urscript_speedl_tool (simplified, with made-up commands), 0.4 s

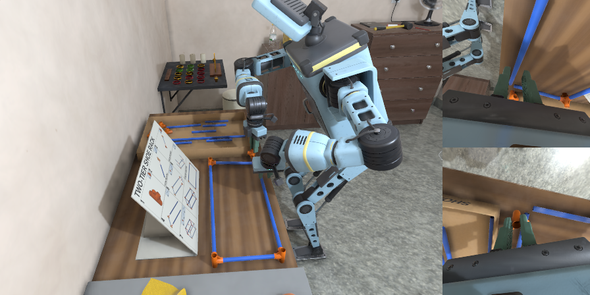R 121 701 1044, 0 100 0, 47 0 -88, 15. L 146 710 867, -3 89 46, -100 0 -6, 22. Base. Camera 770, -2 55 83, 100 3 0

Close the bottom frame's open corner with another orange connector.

right: speedl(in_tool([0.000, 0.001, 0.001, 0.00, 0.00, 0.00]), a=5)
right: rq_move(254)
left: speedl(in_tool([0.004, 0.001, 0.004, 0.00, 0.01, -0.01]), a=5)
left: rq_move(203)
set_base([0.000, 0.000, 0.000])
